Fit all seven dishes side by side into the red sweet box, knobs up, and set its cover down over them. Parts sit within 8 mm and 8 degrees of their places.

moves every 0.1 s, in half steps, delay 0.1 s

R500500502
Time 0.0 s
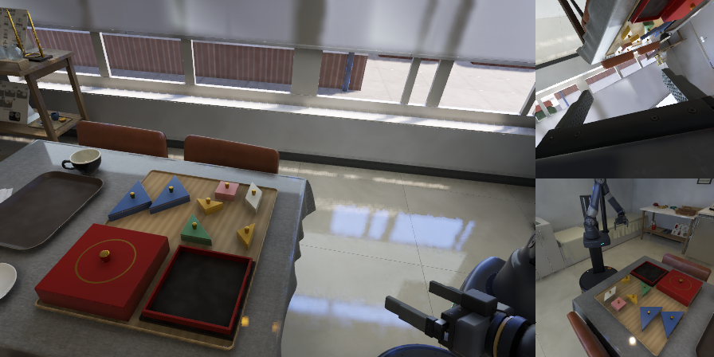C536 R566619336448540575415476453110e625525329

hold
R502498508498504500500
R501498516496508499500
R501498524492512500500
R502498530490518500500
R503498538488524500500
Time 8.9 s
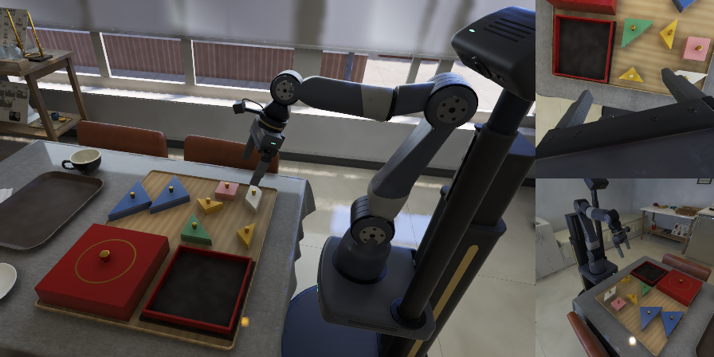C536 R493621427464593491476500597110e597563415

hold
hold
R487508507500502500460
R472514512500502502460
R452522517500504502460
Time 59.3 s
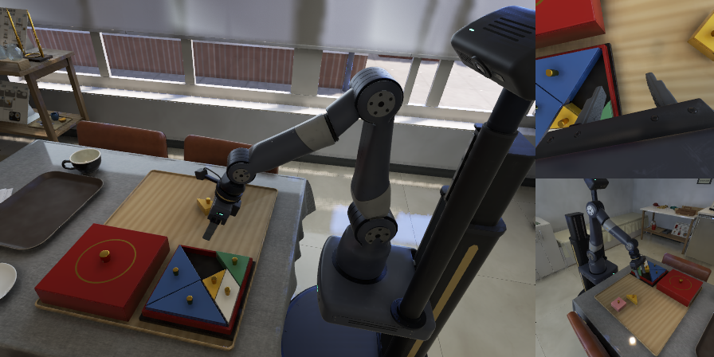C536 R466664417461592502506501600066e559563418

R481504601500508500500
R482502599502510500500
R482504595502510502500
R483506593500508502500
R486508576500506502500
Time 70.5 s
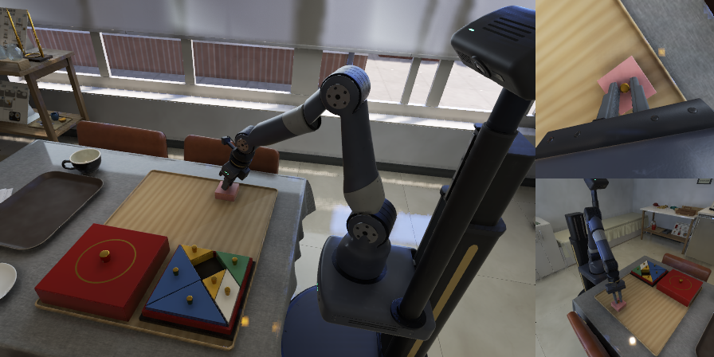C536 R470675481465591521550499587015e548568436

hold
hold
R502490500
R502476500
R500454492500498500500
R499436476500494500500
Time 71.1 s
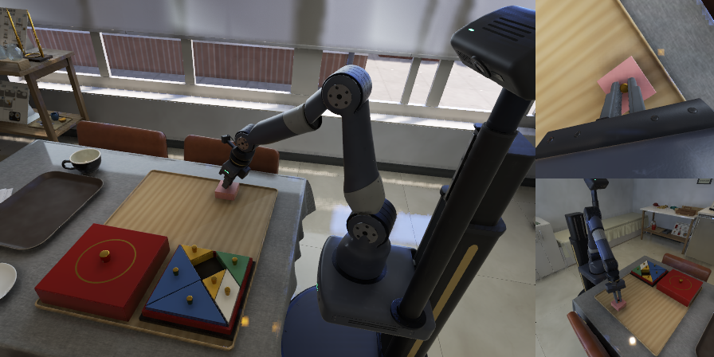C536 R471674481465592521550499587013e549567436

R498434449500488500500
R499444421500480500500
R497464401500474500500
R495480391500472500500
R495490387500470500500
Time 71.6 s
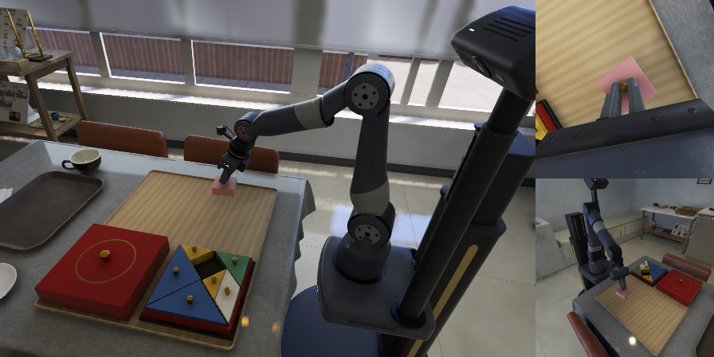C536 R470658465463592516537499593013e560563427

R497498389498470500500
R497500389498470500500
R497500387498470500500
R497500387498470500500
R494500385498470500500
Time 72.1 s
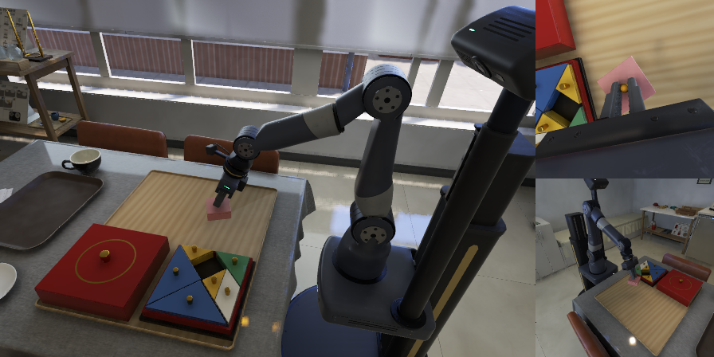C536 R469657437460591507513498599013e566562421

R495498387498470500500
R495498389498472500500
R497498399500474500500
R498500417500478500500
R498500437498482500500
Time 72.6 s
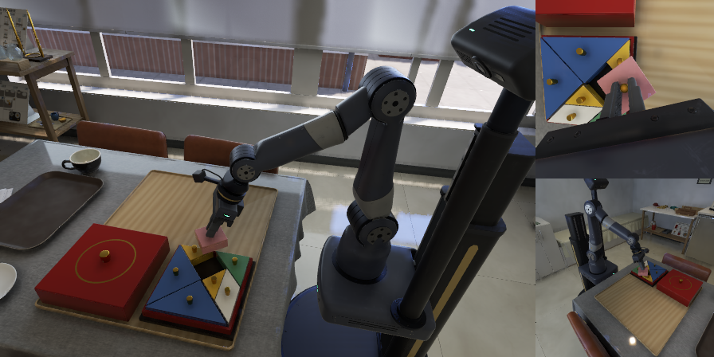C536 R468657404460592495484498599013e565562417

R498500456498488500500
R499498474498494500500
hold
R500498500500498500500
hold
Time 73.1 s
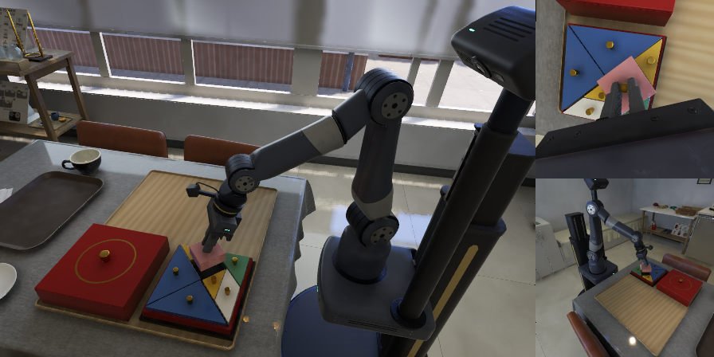C536 R468657393461592490475499597013e563563416

hold
hold
hold
R503500504
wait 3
R500504502498500500500
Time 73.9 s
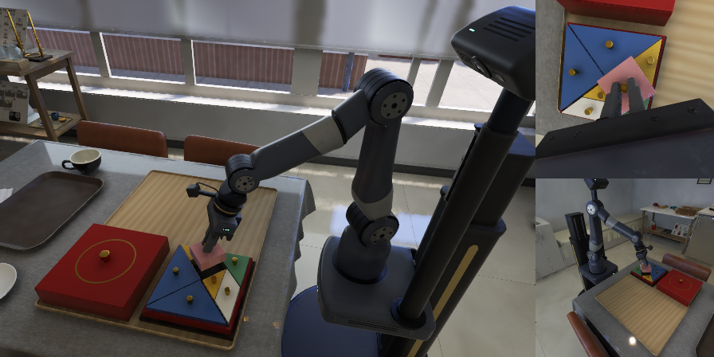C536 R468657393461592490474499597013e563563416

R500512502
R500522502
R500530502
R500532502
R502530502
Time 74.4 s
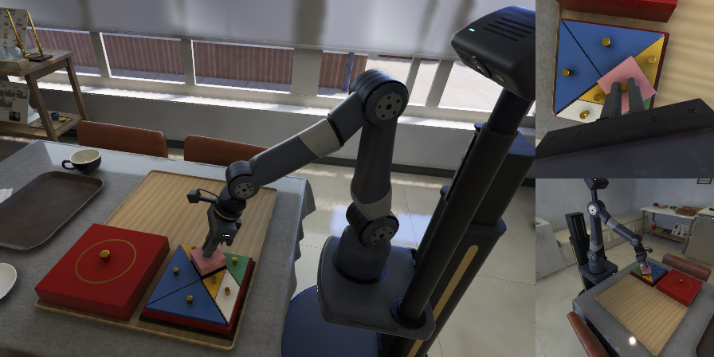C536 R467663394461592490474500597013e560563415

R502526502
R500524500
R500520500
R500516502
R500512502
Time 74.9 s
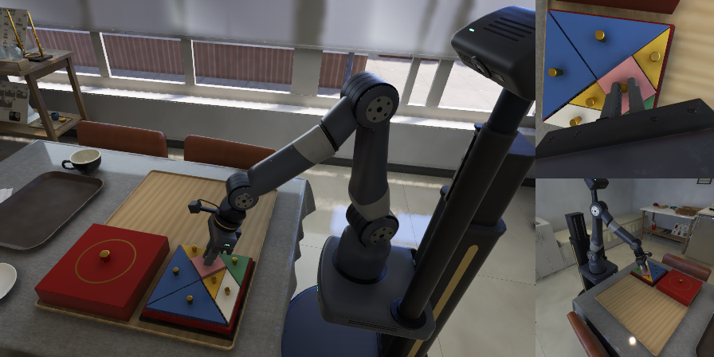C536 R467670394461592490474500597013e556564414

R500506502
hold
hold
R500500502500500500540
R500500502500500500540
R500500500498500500540
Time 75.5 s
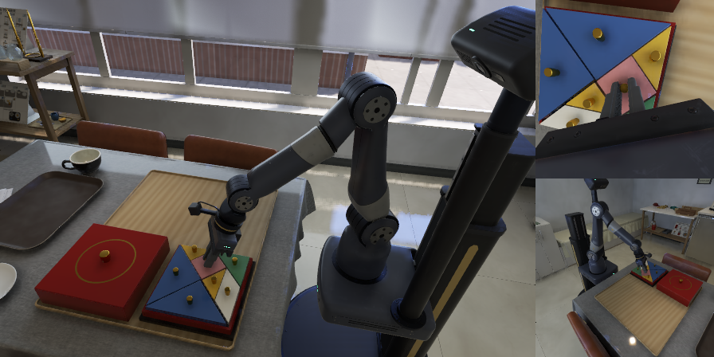C536 R467672394461591490474500597015e554564414

R502496500498500500540
R502484502500500500540
R496468501500500500534
R471458499
R445456498500500502500
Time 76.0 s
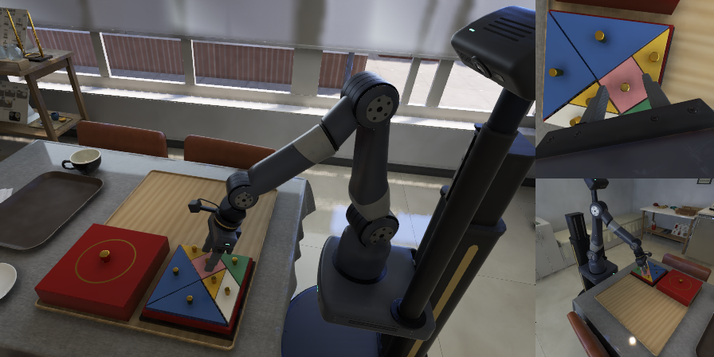C536 R467668394461591489474500597060e556564414

R420468497
R402480496498498502500
R394492498499498504500
R392496498
R393496496499498504500
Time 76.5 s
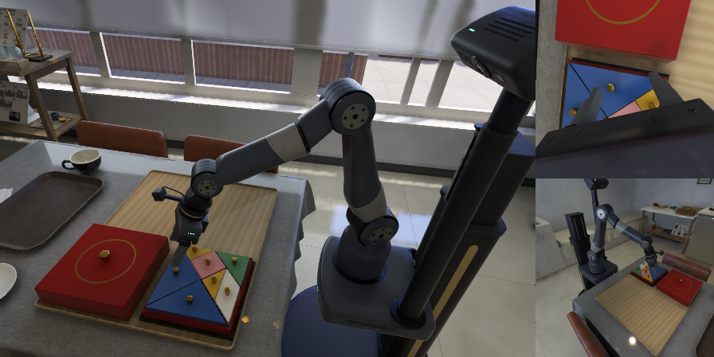C536 R447661393460591489473500596076e542569413

R393498496
R396498498499500504500
R398498497499500506500
R414498498
R430498497499498504500
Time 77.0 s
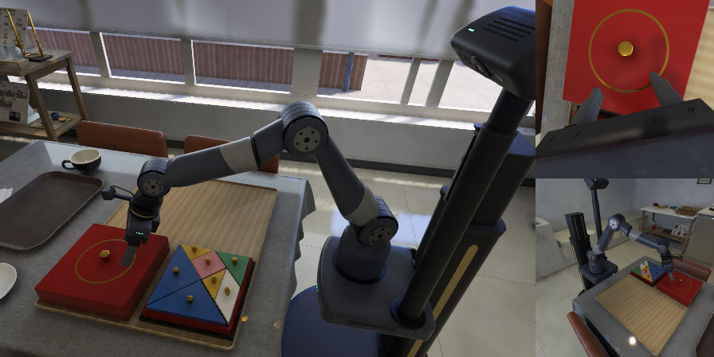C536 R415661391457589488472500596076e520582411

R451498499
R469498500
R486496501
hold
hold
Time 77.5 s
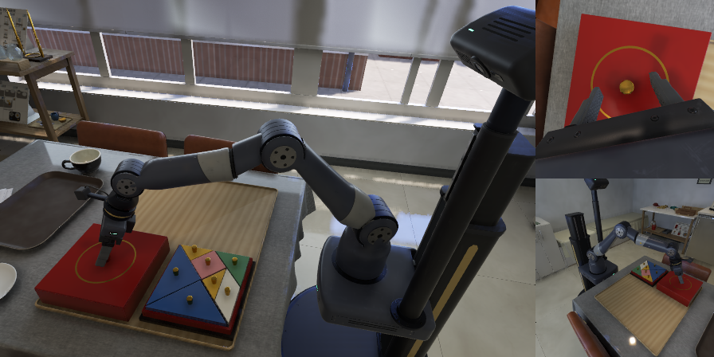C536 R403661391456589487471500596076e511591410

hold
hold
hold
R502496500
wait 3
R504514501500500502460
R504528501500500502460
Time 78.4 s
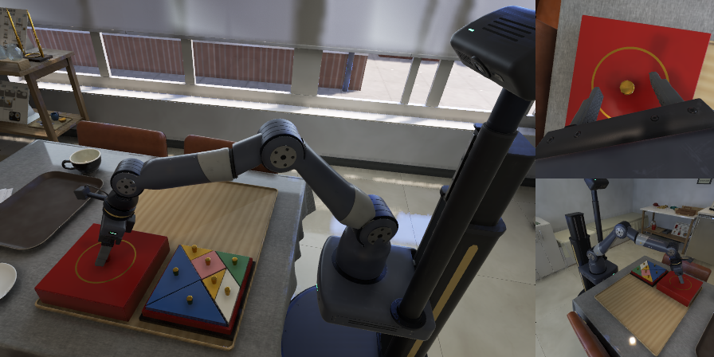C536 R403661391456589487471500596076e511591410

R502528502500500500460
R502520502500500500460
R502510502500500500460
R502502502500500500460
R502498502500500500465
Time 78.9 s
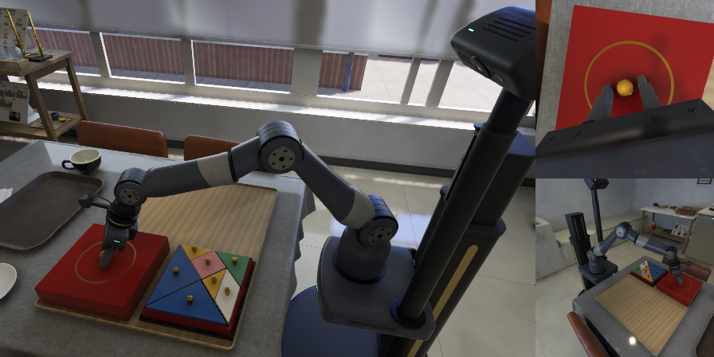C536 R403667391455588487471500596035e510592410

hold
hold
R502496502
R502484502
R504468501
R510444498
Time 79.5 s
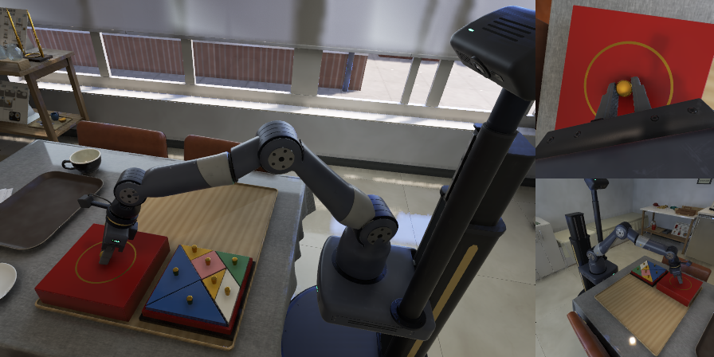C536 R403667391456589487471500596023e510592410

R522430498
R546426493
R569436491
R589452487
R597470487
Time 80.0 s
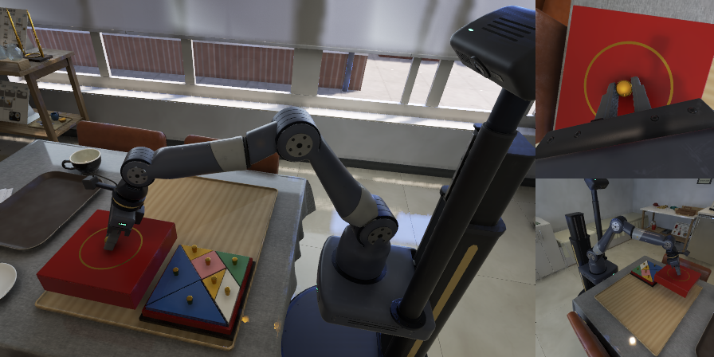C536 R412651389455588487472499596023e521582410

R601484485
R601494485
R603498486
R603496486
R597498485
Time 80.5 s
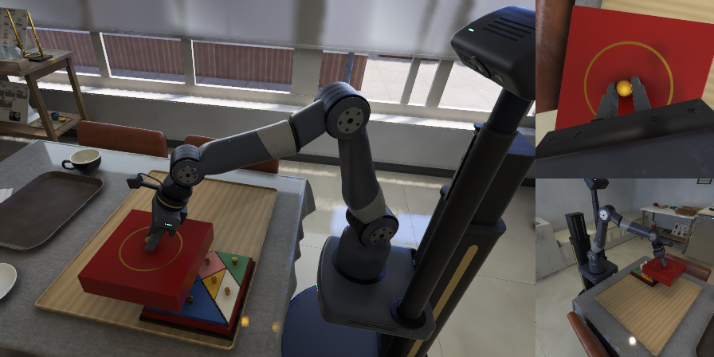C536 R439647385455588487472499596023e544568411

R591500487
R581502488
R564504492
R544508494
R526506497
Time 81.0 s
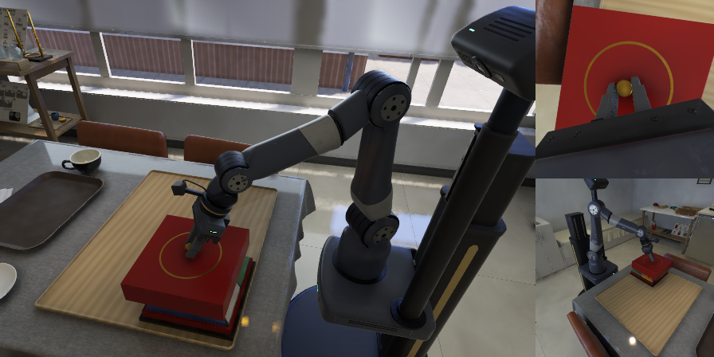C536 R462648381455588487471499596023e562563414

R512504500
hold
hold
hold
hold
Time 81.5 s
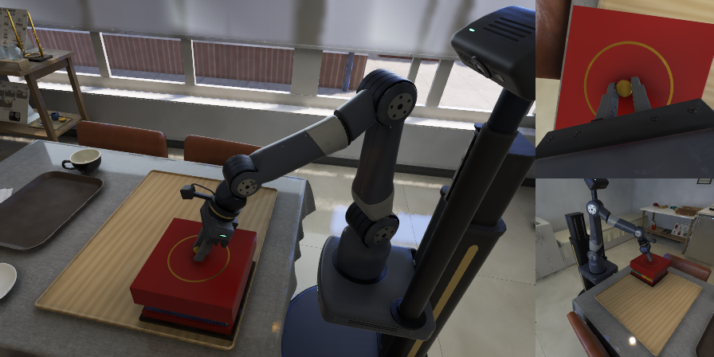C536 R465650381455589487471500596023e564562414

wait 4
R500504502
R500512502
R500522502
R500528500
R500530500
R502528502
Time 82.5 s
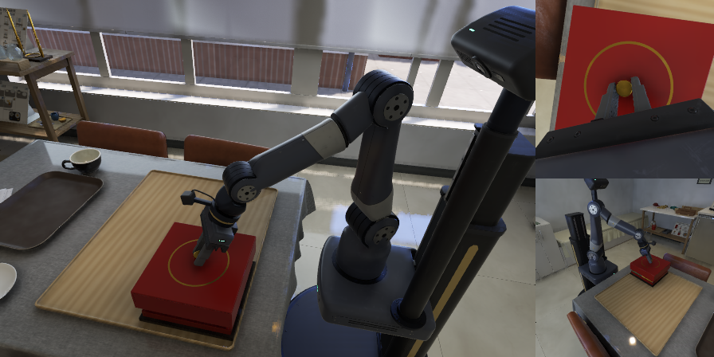C536 R465655381455589487471500596023e562563413

R502524502
R502522502
R502520502
R502516502
R500510502
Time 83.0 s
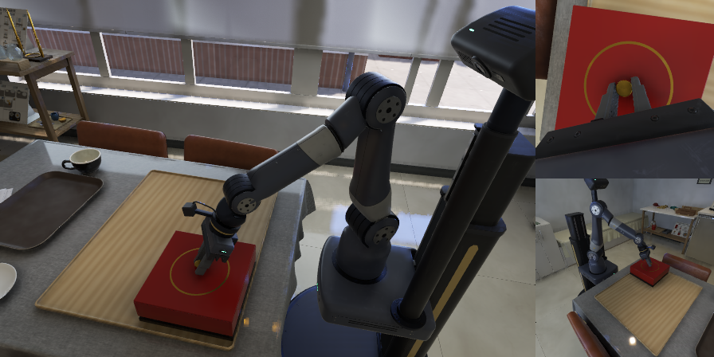C536 R465662381455589487471500596023e558564412

R500506502
hold
hold
R502500502500500500540
R502498502500500500540
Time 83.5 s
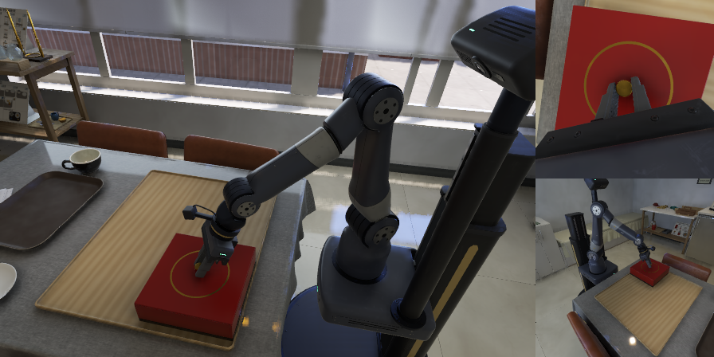C536 R465664381455589487471500596023e557564412

R502498502500500500540
R500496500500500500532
R500484500
R502468502
R509446504
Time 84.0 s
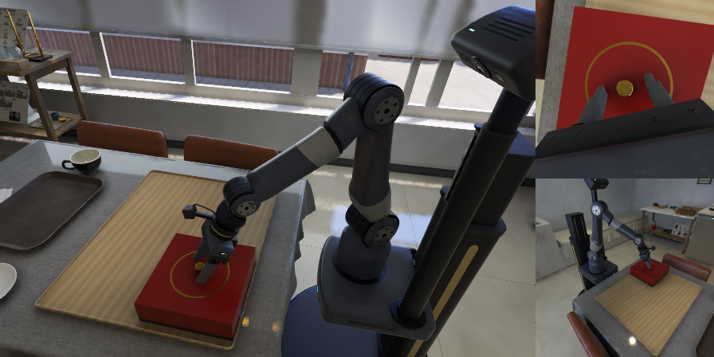C536 R465663381455589487471500596065e558564412

R518428507
R534418510
R547420513
R550432515
R543450514
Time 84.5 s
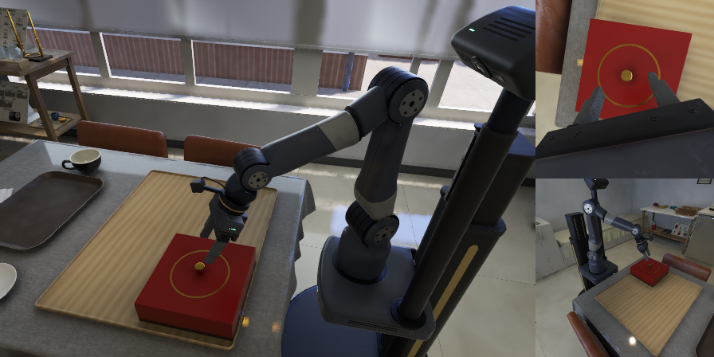C536 R472644383455588487471500596070e572561417

R532464510
R522476506
R511488502
hold
hold
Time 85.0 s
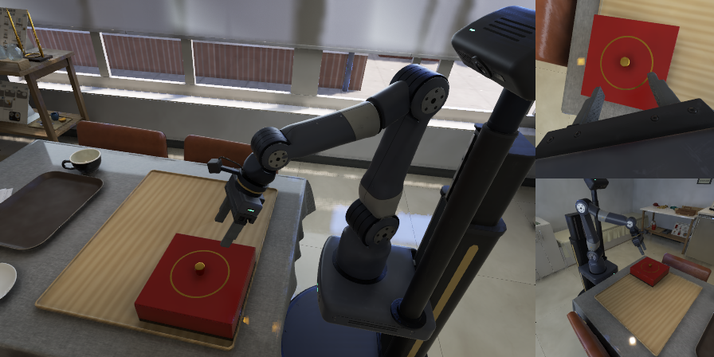C536 R479635385455589487471500596070e582561420

hold
hold
R500500502
hold
hold
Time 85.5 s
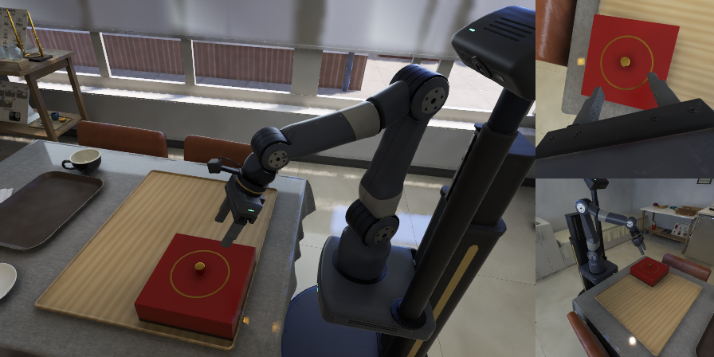C536 R479635385455589487471500596070e582561420

hold
hold
hold
hold
hold
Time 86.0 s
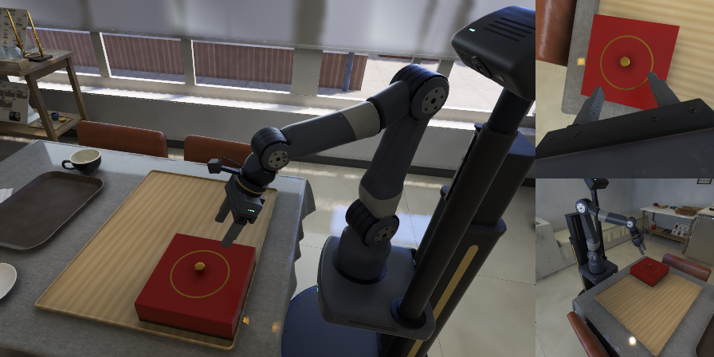C536 R479635385455589487471500596070e582561420

done
